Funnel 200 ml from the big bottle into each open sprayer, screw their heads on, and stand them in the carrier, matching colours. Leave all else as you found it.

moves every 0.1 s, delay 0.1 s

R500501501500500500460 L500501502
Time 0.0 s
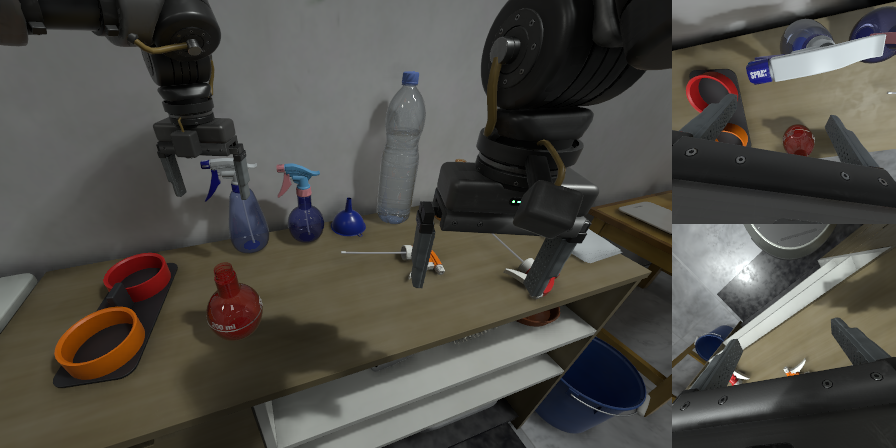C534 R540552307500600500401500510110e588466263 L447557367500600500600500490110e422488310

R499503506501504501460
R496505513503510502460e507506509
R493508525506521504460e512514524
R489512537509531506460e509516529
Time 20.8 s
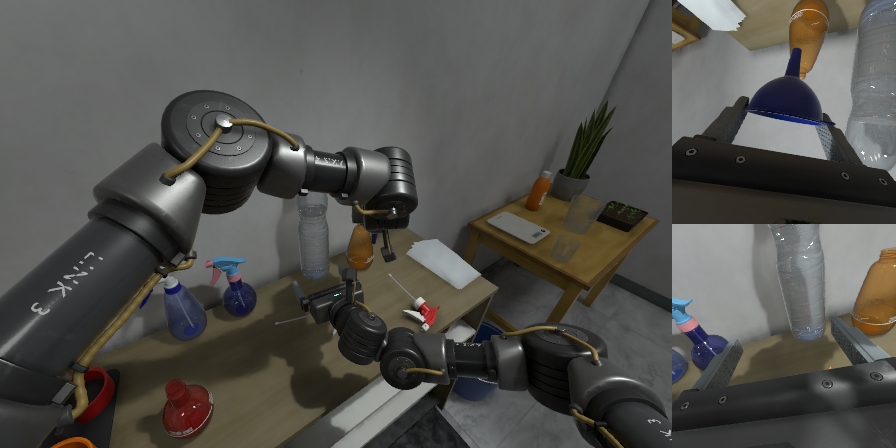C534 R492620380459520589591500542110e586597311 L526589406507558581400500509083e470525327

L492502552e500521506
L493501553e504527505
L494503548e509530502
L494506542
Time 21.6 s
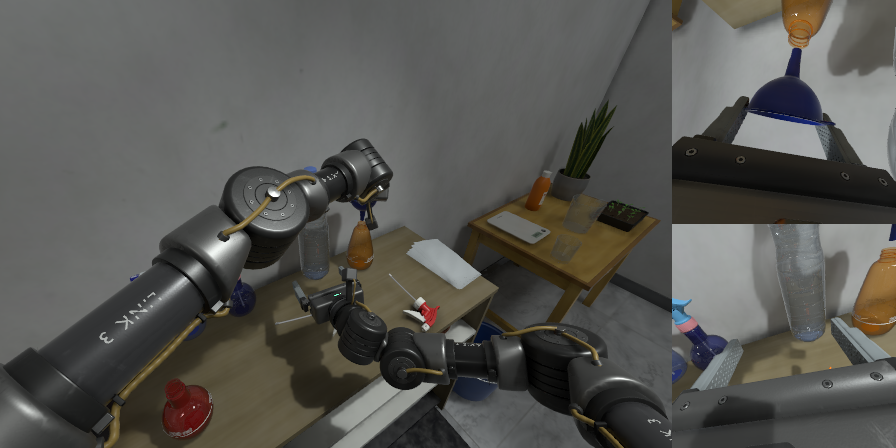C534 R492620380459519589591500542110e586597311 L522591431507557582400500509083e479544328

hold
hold
hold
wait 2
L503502505
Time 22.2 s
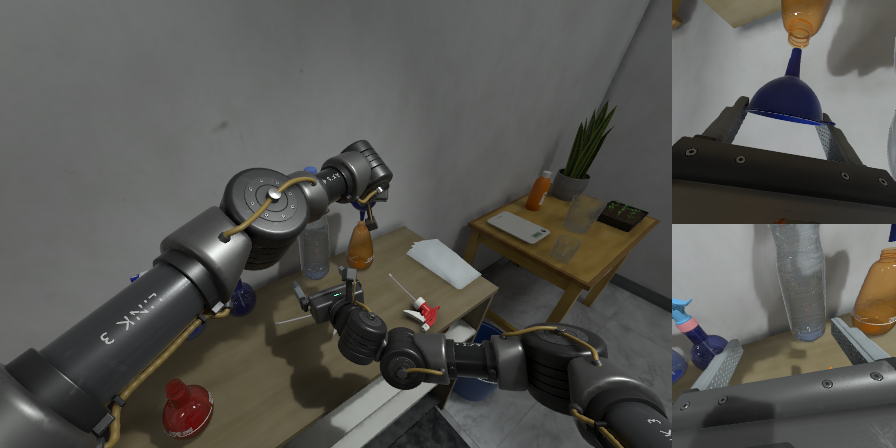C534 R492620380459519589591500542110e586597311 L522591431507557582400500509083e479544328

hold
hold
hold
hold
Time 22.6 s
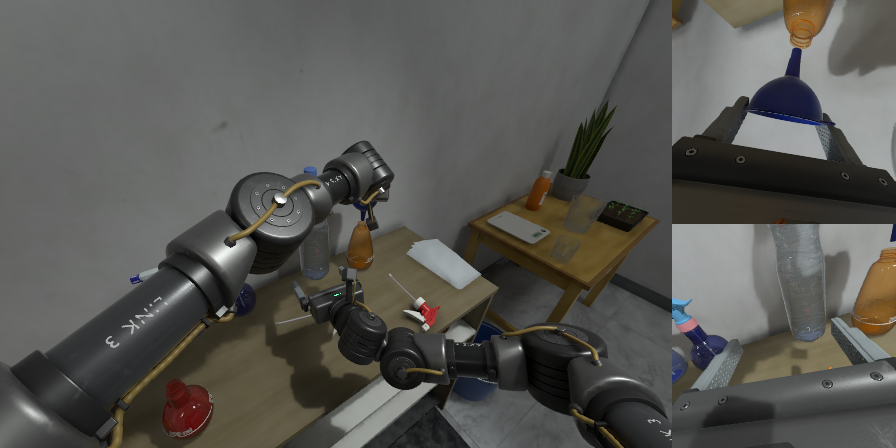C534 R492620380459519589591500542110e586597311 L523591431507557582400500509083e480545327

L500503504501500500500
L501505504
L501507503
L501509503
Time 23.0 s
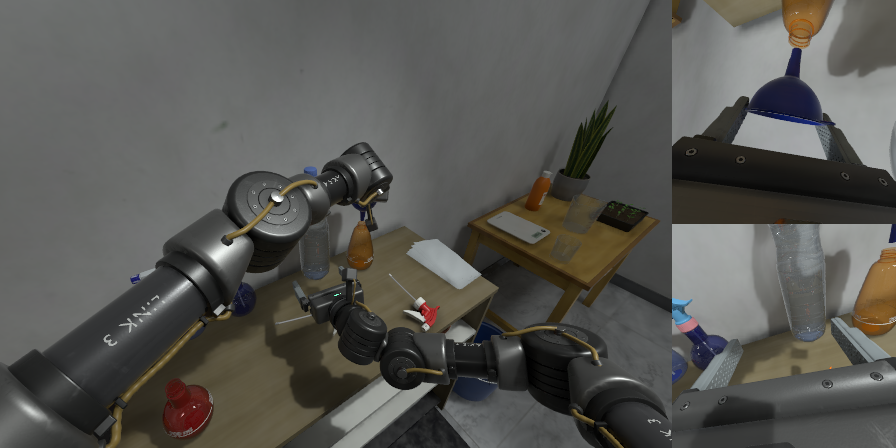C534 R492620380459520589591500542110e586597311 L522592431507557582400500509083e479546327

L500509503501500500500
L501509503
L501508503
L501507504
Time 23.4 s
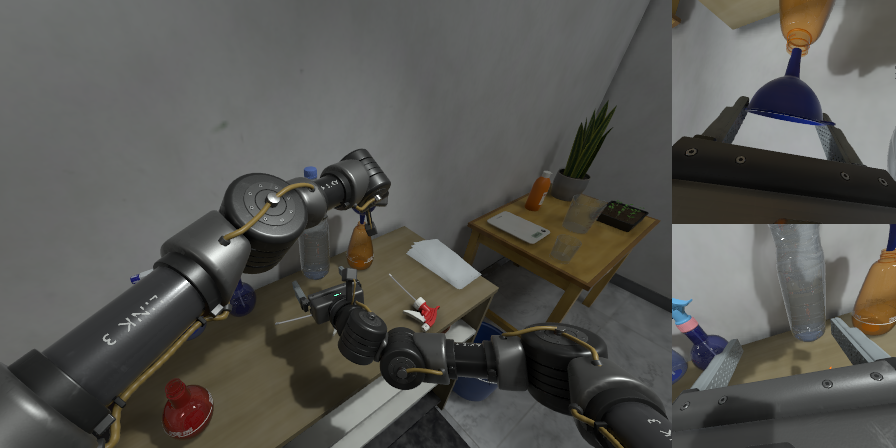C534 R492620380459520589591500542110e586597311 L522595431507556583400500509083e478547328

hold
hold
hold
L501506503
L501510503
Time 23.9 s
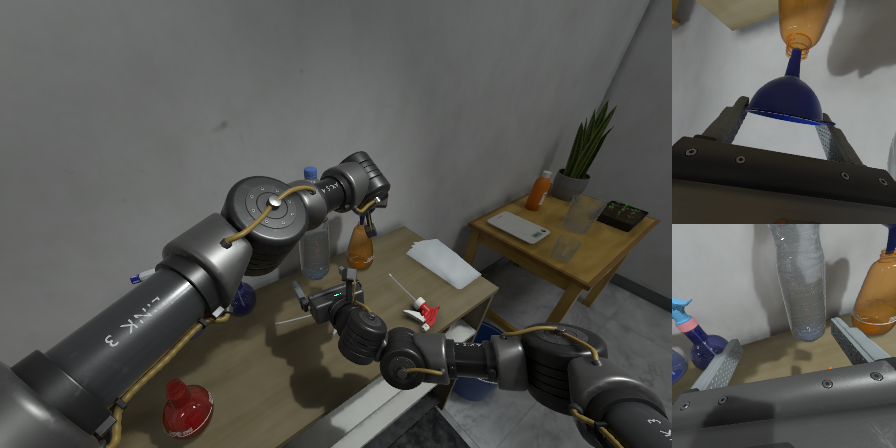C534 R492620380459519589591500542110e586597311 L522596431507556583400500509083e478548328

L501515503
L501516503
L501514503
L502510503499500500527
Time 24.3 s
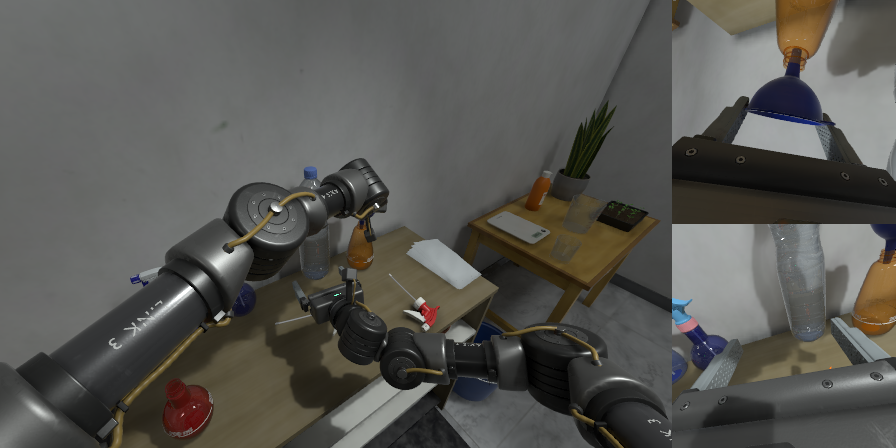C534 R492620380459520589591500542110e586597311 L522601431507556583400500509083e478551328

hold
L502504503
L501504504500500500500
hold
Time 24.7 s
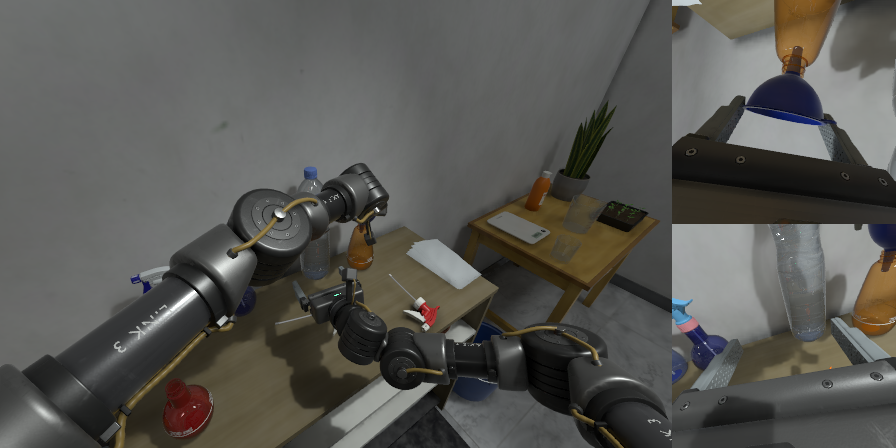C534 R492620380459519589591500542110e586597311 L522602431507556582400500509106e479552328

hold
R500501502 L501500502
R501501509 L501498497
R502501519 L501494491e477478509
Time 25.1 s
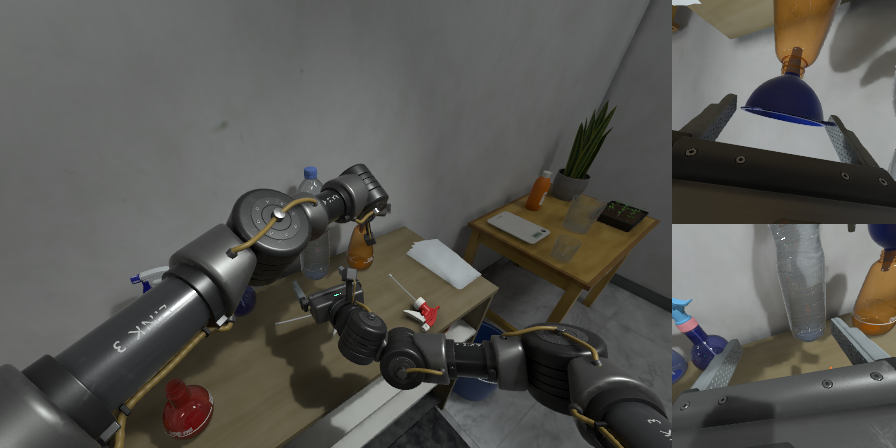C534 R492620380459520589591500542110e586597311 L522602431507556583400500509110e478550329

R503501532 L501488482499501501500
R503502540 L502482471498503503460
R503502537 L507478461496508510460
R503502527 L512476453493513517460
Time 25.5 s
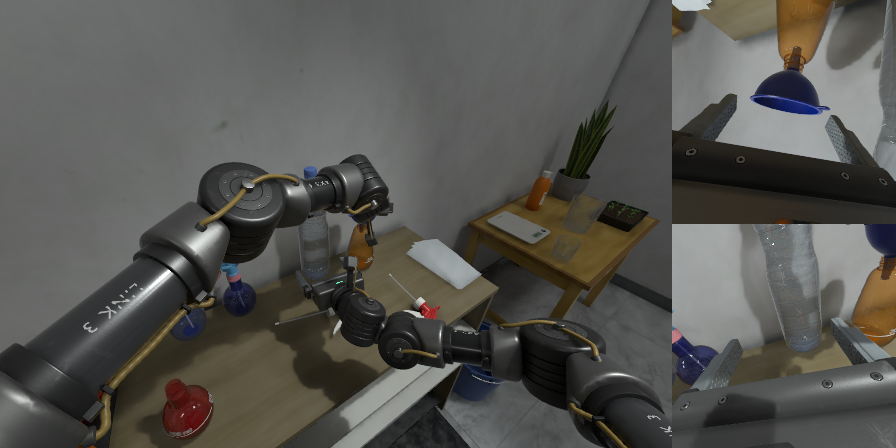C534 R493620392459519589591500542110e583595312 L523596421508557582401497512102e468538331

R502501514 L516475447489520525460
R502501506 L515475444486526531500
L509474445485530533500
L502473446484533532500
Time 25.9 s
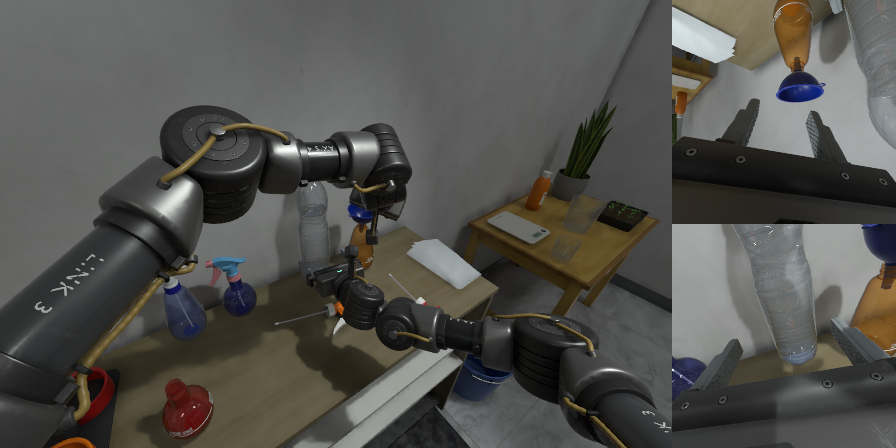C534 R494620398459519589591500542110e582595313 L528585400508570570415468542055e470521326

L495472448483536530500
R499502501 L489473451483537528500
L483472455483538525500
L478472457483540523500
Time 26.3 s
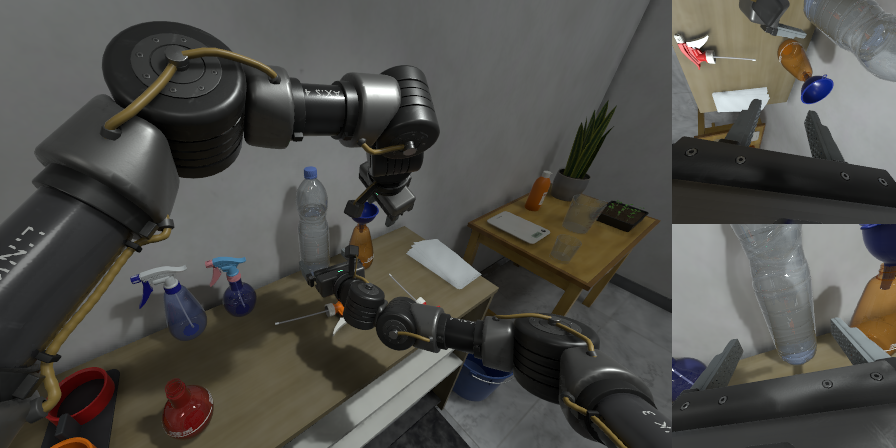C534 R494620398459519589591500542110e582595313 L525572378505588548469456584055e467504319

L472471459482542520500
L466471461482543518500
L459470465482543514500
L454471469482543512500
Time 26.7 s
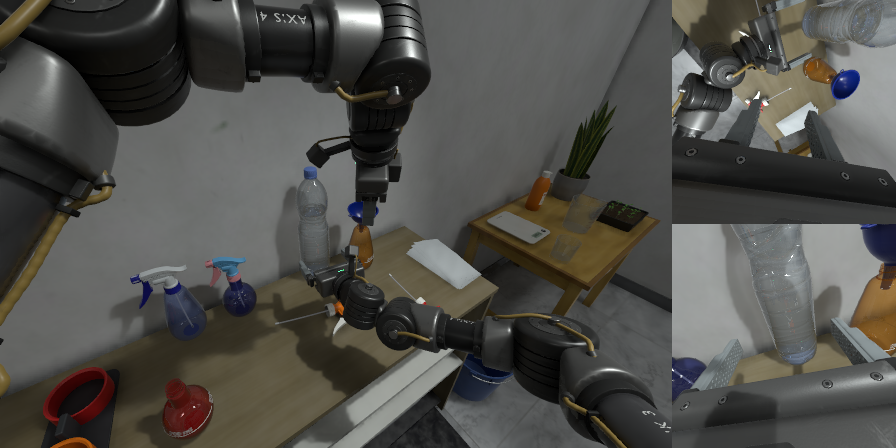C534 R494620398459519589591500542110e582595313 L514562364503596528524472593055e457491312

L450473474483541509500
L450475479484537506500e474471476
L459481487488528504500e481475476
L471488493491518502500e490480479
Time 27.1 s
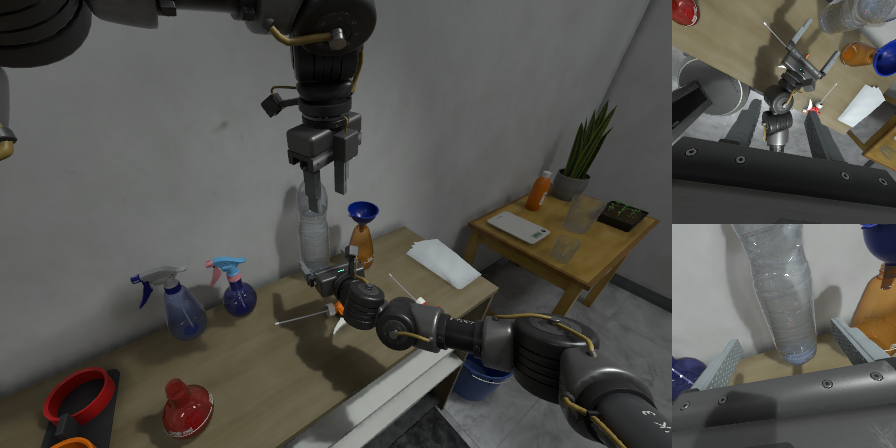C534 R494620398459519589591500542110e582595313 L493550353501600504573497568055e448481304

L486495498495509501500
L495499501
hold
hold
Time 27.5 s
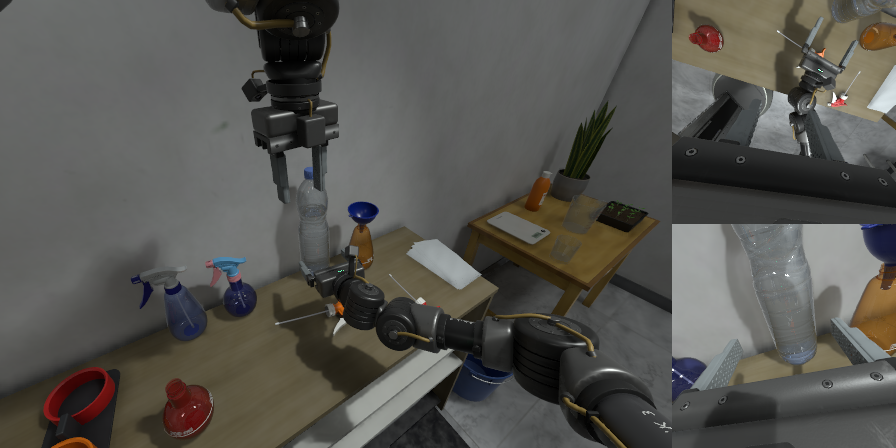C534 R494620398459520589591500542110e582595313 L489549352500600500579500562055e447479302

hold
hold
L500501501
L500500501
L499500501
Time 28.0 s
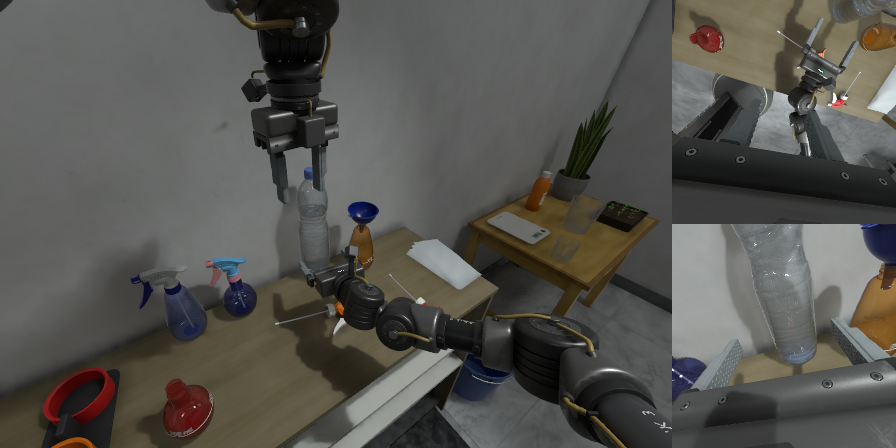C534 R494620398459520589591500542110e582595313 L489548352500600500578500562055e447479302

hold
hold
hold
R498502507
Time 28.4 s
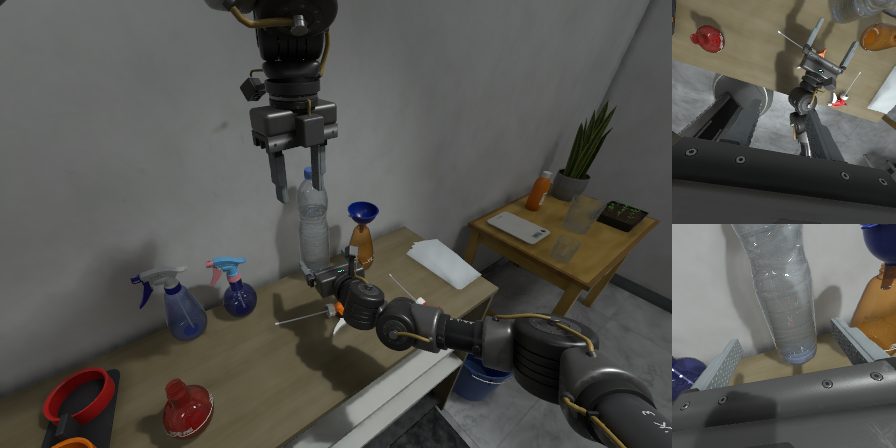C534 R494620398459520589591500542110e582595313 L489548352500600500578500562055e447479302

R496503514
R493503523
R490504530
R488505534
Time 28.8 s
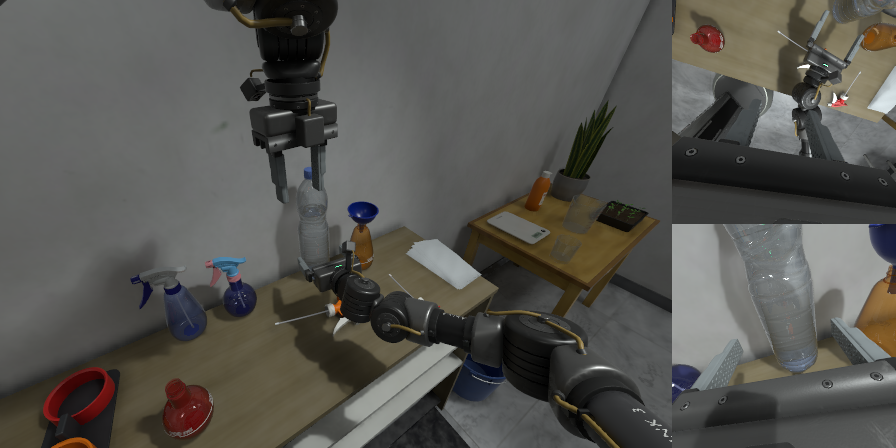C534 R491621405459519589591500542110e575594314 L489548352500600500578500562055e447479302

R487507533
R488508527
R490507522
R493505515
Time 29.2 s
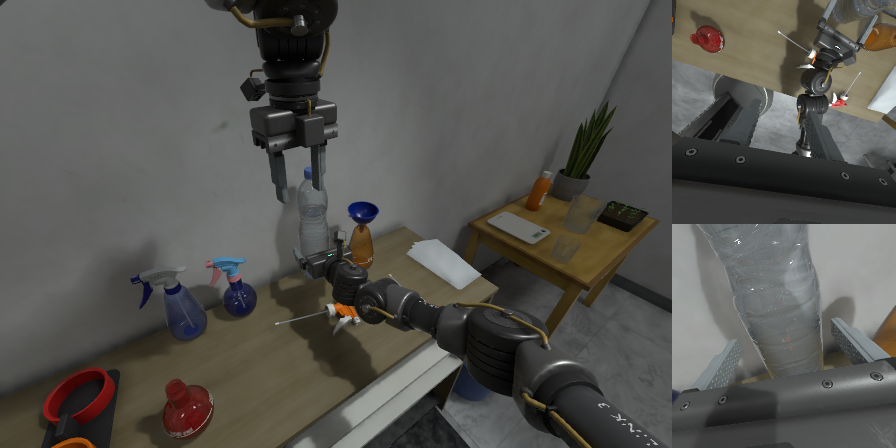C534 R487623416459519589591500542110e562593315 L489548352500600500578500562055e447479302

R496504510
hold
R500503503500500500460
hold
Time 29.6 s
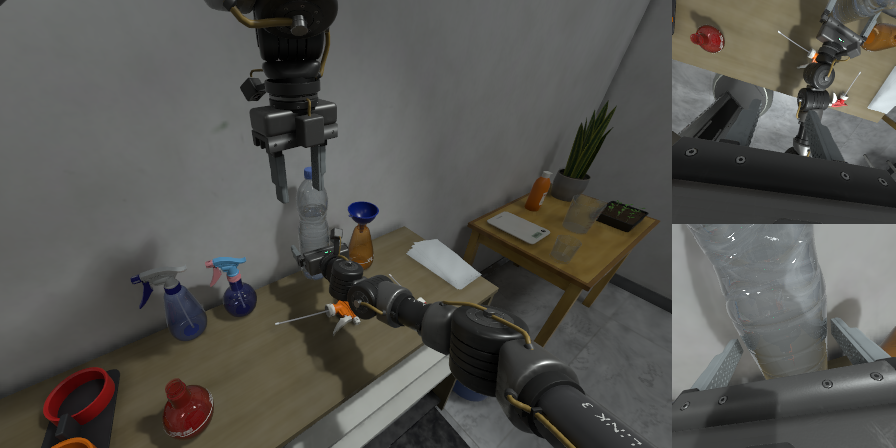C534 R486623418459519589591500542110e558592315 L489548352500600500578500562055e447479302

hold
hold
R498502501
hold
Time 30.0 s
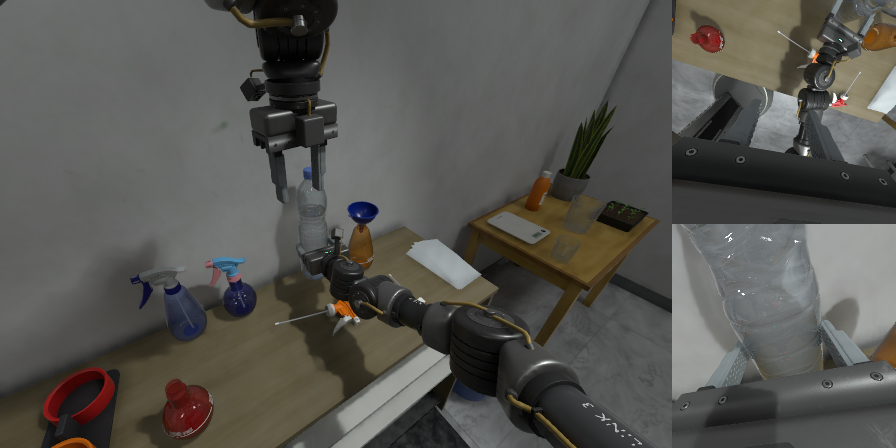C534 R486623418459519589591500542078e558592315 L489548352500600500578500562055e447479302

hold
R498498501
R498493500
R499483496500497501500 L500501501
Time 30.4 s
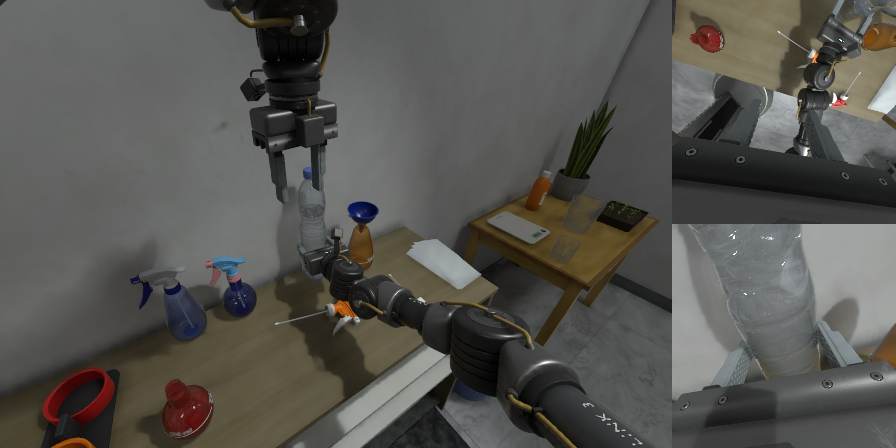C534 R486623417459521589591500542077e559592315 L489548351500600500578500562055e447479301

R500473489501493501504
R501466477502487501500
R500466465502481501500
R497471458502476502500
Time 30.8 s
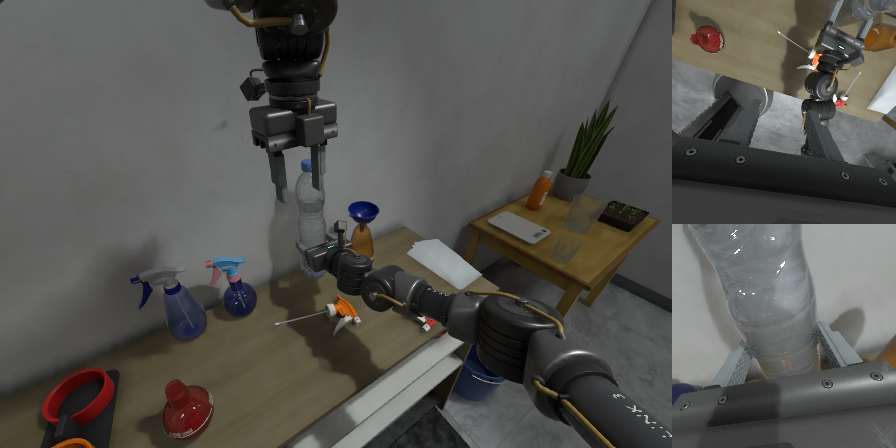C534 R486612407442521579581500559077e574587317 L489548351500600500578500562055e447479301

R494477456502474502500
R492485455501473501500
R491487455501473501500
R491491456501473501500
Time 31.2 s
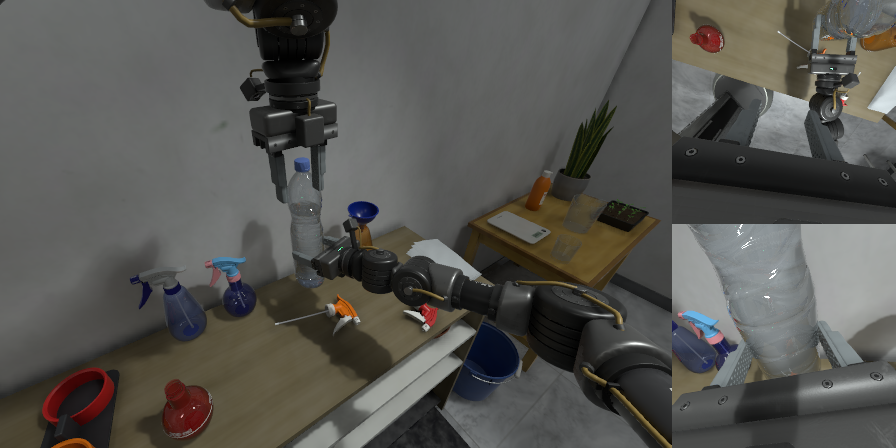C534 R483608389418521553554500584077e589581317 L489548351500600500578500562055e447479301

R491494455501473502500
R493498456501473502500
R494501457501474502500
R497504456501473502500
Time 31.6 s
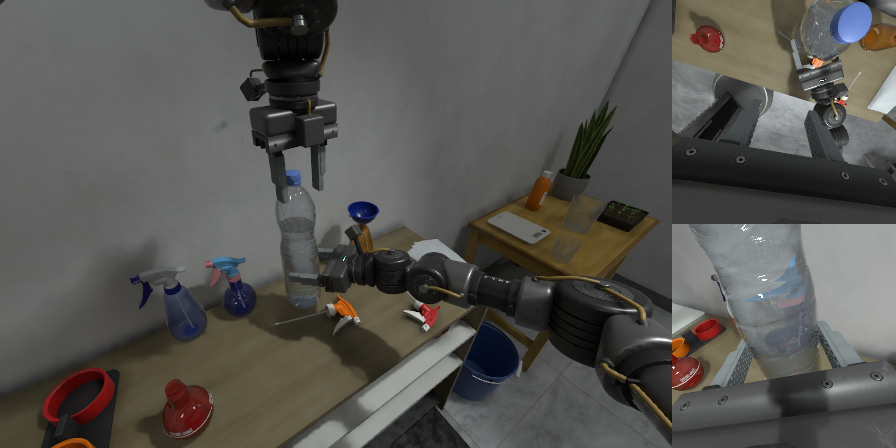C534 R480609373405521524525501597077e593579317 L489548351500600500578500562055e447479301

R500508455501473502500
R506511457501474501500
R509512460500476501500
R510510469500481502500
